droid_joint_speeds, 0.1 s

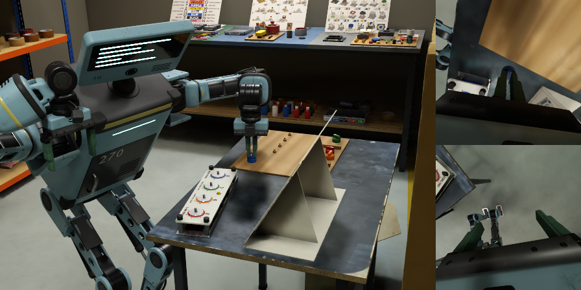R joints 160 69 -80 126 -53 115 -114, 337 -317 264, 0 -1 -100, 0 -100 1, 109. L joints 125 73 -80 131 -84 97 1, 397 318 78, 0 0 -100, 84 54 0, 9. Torso joints 265. Base. Camera 1451 -956 776, -64 67 -37, 74 68 -4

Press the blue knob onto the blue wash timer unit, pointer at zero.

[0.00, 0.00, 0.00, 0.00, 0.00, 0.00, 0.01, 0.01, 0.07, -0.37, 0.09, 0.12, 0.13, 0.08, 1.90, 1.00, 0.000, 0.000, 0.000, 0.00]
